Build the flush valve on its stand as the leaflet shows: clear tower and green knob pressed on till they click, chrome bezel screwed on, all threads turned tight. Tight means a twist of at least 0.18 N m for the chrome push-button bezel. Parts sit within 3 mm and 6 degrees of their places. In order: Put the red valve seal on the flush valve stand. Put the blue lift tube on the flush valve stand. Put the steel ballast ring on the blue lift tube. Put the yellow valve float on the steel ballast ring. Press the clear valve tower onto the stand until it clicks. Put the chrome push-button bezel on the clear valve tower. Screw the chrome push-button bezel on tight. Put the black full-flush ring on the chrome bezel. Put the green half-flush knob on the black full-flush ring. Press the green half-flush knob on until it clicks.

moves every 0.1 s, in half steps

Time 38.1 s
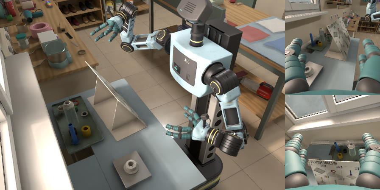C540 R443637524438529427435532569112t519434631i519566631m481566631r481434631e471688601 L528682424422507562562502578112t519566631i519434631m481434631r481566631e601726441

R502498501 L502500501
R502496501 L502496501
R502486501e500488500 L502486501e500488500
R502472501e500474500 L502472501e500472500
R504456502e500458500 L502456501e500456500
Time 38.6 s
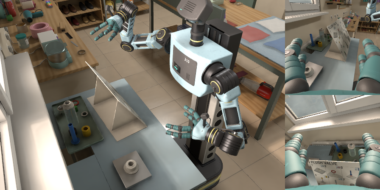C540 R443635524438529427435532569112t519434631i519566631m481566631r481434631e471686601 L528680424422507562562501578112t519566631i519434631m481434631r481566631e601725440

R504442502e498444499 L502442501e499448497
R504432502e496434500 L502432501e497442492
R502434501e497434501 L502434501e498442495
R502436501e497436501 L502436501e500442496
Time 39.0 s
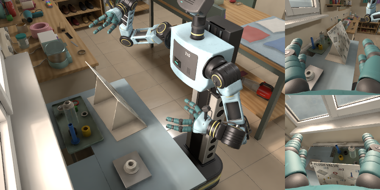C540 R443625524438529427435532569112t519434631i519566631m481566631r481434631e470676601 L528671424422507562562502578112t519566631i519434631m481434631r481566631e601716440

R502440501e500442500 L504440502e501444498
R502444501e500446500 L504444502e500444500
R502446501e500448500 L504446502e499446502
R504446502e500448500 L502448501e499446502
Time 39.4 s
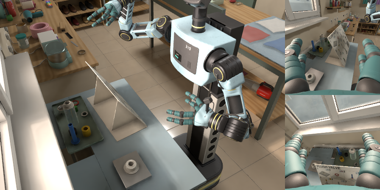C540 R443616524438529427435532569112t519434631i519566631m481566631r481434631e470667601 L528661424422507562562502578112t519566631i519434631m481434631r481566631e601707439

R504446502e500448500 L502446501e500446500
R504446500e500448500 L502448501e500446500
R503446499e500448500 L502446501e500446500
R502446501e500446500 L502446501e500446500
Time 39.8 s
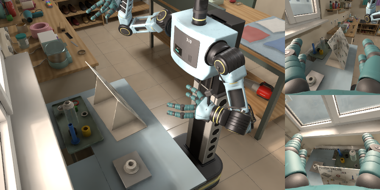C540 R443607524438529427435532569112t519434631i519566631m481566631r481434631e470658601 L528653424422507562562502578112t519566631i519434631m481434631r481566631e601698439

R502446501e500448500 L502446501e500446500
R502448501e503450499 L502448501e501446503
R502458501e505460498 L502458501e502448510
R504472502e504474500 L502472501e502462510
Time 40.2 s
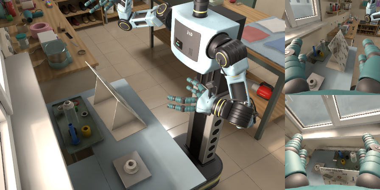C540 R443599524438529427435532569112t519434631i519566631m481566631r481434631e470650601 L528644424422507562562502578112t519566631i519434631m481434631r481566631e601689440

R504486502
hold
hold
hold
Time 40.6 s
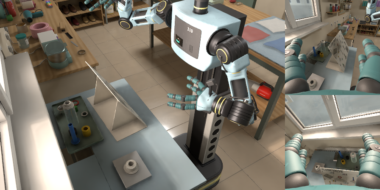C540 R443598524438529427435532568112t519434631i519566631m481566631r481434631e471648601 L528643424422507562562502578112t519566631i519434631m481434631r481566631e601687441

B500499502
B498498508
B496495517
B494493526
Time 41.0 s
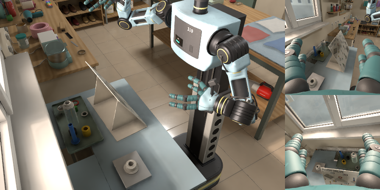C540 R443598522440529426433532567112t519434631i519566631m481566631r481434631e469648599 L530643424421507560561501579112t519566631i519434631m481434631r481566631e603687443

B493490535
B491487543
B490484551
B489482559
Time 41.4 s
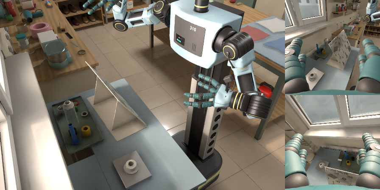C540 R445597514449529419426532559112t519434631i519566631m481566631r481434631e462648593 L543643426414507551551501586112t519566631i519434631m481434631r481566631e613687453

B487480566
B486479572
B485477576
L503498503 B485476580
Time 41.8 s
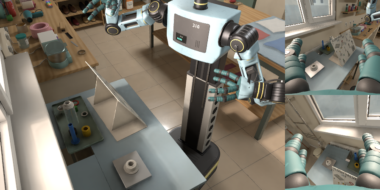C540 R450597500466529411416532543112t519434631i519566631m481566631r481434631e450648581 L563643433406507533533502594112t519566631i519434631m481434631r481566631e627687473

B484475584
B484474586
B483473587
B483473587
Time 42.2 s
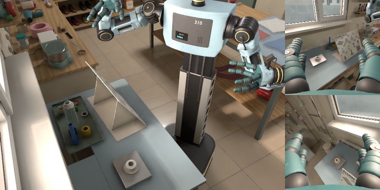C540 R459598484488529405408532521112t519434631i519566631m481566631r481434631e440648563 L585643447401507509509501600112t519566631i519434631m481434631r481566631e637687501

B483474587
B484475585
B485476582
B485476578
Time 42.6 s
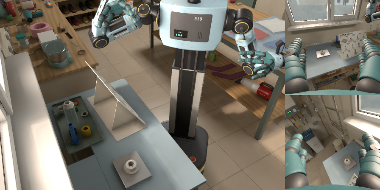C540 R472597471512529405405532498112t519434631i519566631m481566631r481434631e435648543 L604643466401507485485502599112t519566631i519434631m481434631r481566631e641687531

B485478573
B486480567
B488482561
B490483554
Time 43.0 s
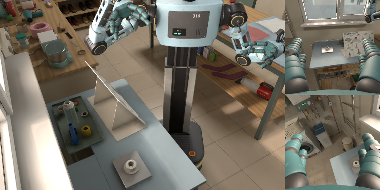C540 R485597464530529409407532480112t519434631i519566631m481566631r481434631e434648526 L614643484406507466466502594112t519566631i519434631m481434631r481566631e638687555

B491486547
B492489538
B494492530
B496494520
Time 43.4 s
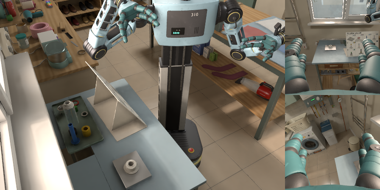C540 R492598460540529413410532469112t519434631i519566631m481566631r481434631e435648517 L619643495411507455455502589112t519566631i519434631m481434631r481566631e635687568

B498496511
hold
hold
hold
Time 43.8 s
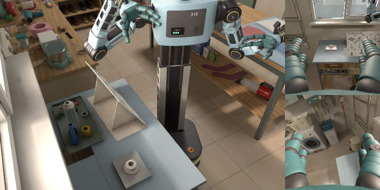C540 R494598459542529414411532468112t519434631i519566631m481566631r481434631e435648515 L620643497412507453453502588112t519566631i519434631m481434631r481566631e634687571

hold
hold
hold
hold
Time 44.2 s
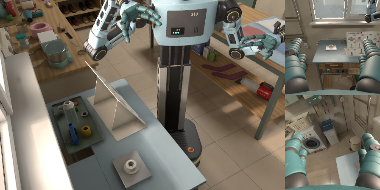C540 R494597459542529414411532468112t519434631i519566631m481566631r481434631e435648515 L620643497412507453453502588112t519566631i519434631m481434631r481566631e634687571

hold
E492499
E469496
E436492
E401488
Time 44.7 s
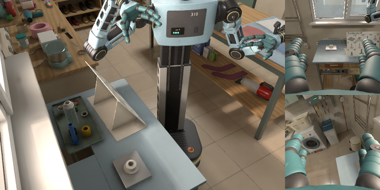C540 R494597459542529414411532468112t519434631i519566631m481566631r481434631e435648515 L620643497412507453453502589112t519566631i519434631m481434631r481566631e634687571

E376485
E365484
E372485
E395487
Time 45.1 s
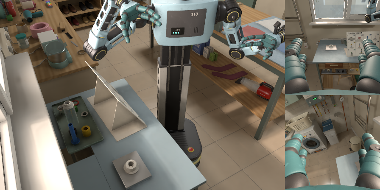C540 R494598459542529414411532468112t519434631i519566631m481566631r481434631e435648515 L620643497412507453453502588112t519566631i519434631m481434631r481566631e634687571

E431491
hold
hold
hold
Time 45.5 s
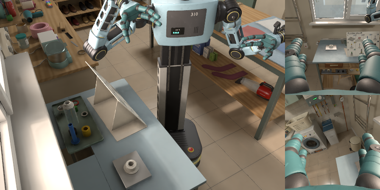C540 R494597459542529414411532468112t519434631i519566631m481566631r481434631e435648515 L620643497412507453453502588112t519566631i519434631m481434631r481566631e634687571

hold
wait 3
R500496500497500500500
R497488492492502503500
R493476479483506506500e492490506
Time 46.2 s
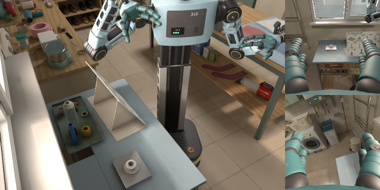C540 R494597459542528414411532467112t519434631i519566631m481566631r481434631e435648515 L620643497412507453453502588112t519566631i519434631m481434631r481566631e634687571

R487460462470510513500e486480511
R481442448456514519500e480476517
R474426438442518530500e476470521
R468412435430522543500e472468526
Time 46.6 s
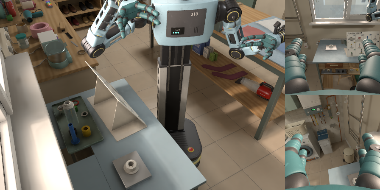C540 R491589451534514407407517469112t519434631i519566631m481566631r481434631e432644517 L620643497412507453453502588112t519566631i519434631m481434631r481566631e634687571

R465402435417524559500e471460533
R468398444407526577500e468456541
R478402456400528598500e466450548
R497422472398526621500e467444557
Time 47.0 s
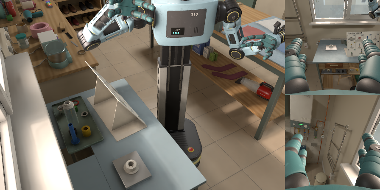C540 R486572440522478405406469486112t519434631i519566631m481566631r481434631e427637522 L620643497412507453453502588112t519566631i519434631m481434631r481566631e634687571

R517458483399524645500e468442564
R537512491407520666500e470440568
R544582490418514686500e475444574
R531660488435506700500
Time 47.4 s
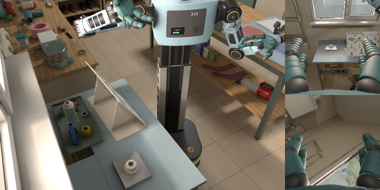C540 R490569438541455421462412530112t519434631i519566631m481566631r481434631e422628533 L620643497412507453453502589112t519566631i519434631m481434631r481566631e634687571

R491738489458498711500e482442584
R432804503482488715500e488446589
R356846532510480712500e495448593
R279858577540476702500e501452596
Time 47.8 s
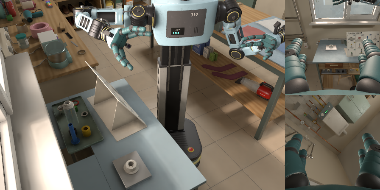C540 R486612436569509428560437549112t519434631i519566631m481566631r481434631e420619547 L620643497412507453453501589112t519566631i519434631m481434631r481566631e634687571

R215842633567474686500e506458590
R178796691588476665500e512464585
R171734743606480640500e515470579
R191666780616486616500e518474571
